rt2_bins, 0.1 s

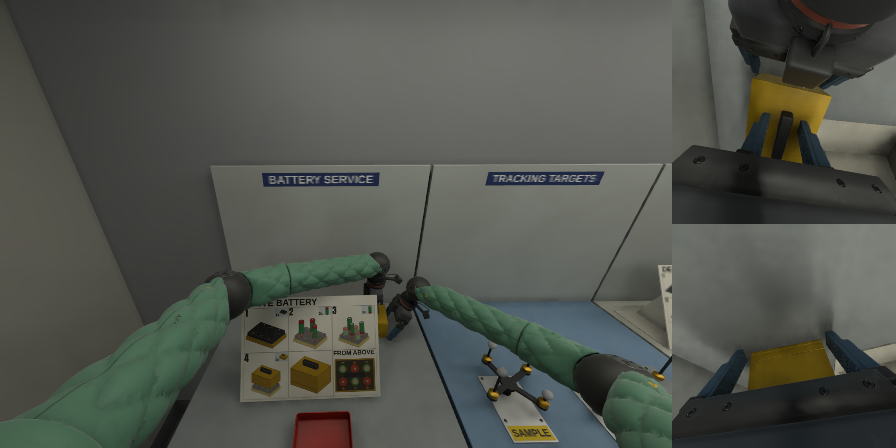R 918 -106 16, -2 46 -89, -100 -5 0, 110. L 915 -46 91, 0 0 -100, -100 -4 0, 40. Base. Camera 163 9 788, 91 11 -41, 12 -99 0

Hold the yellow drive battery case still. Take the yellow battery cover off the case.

0 128 128 128 128 128 128 0 128 128 128 128 128 128 163 128 128 128
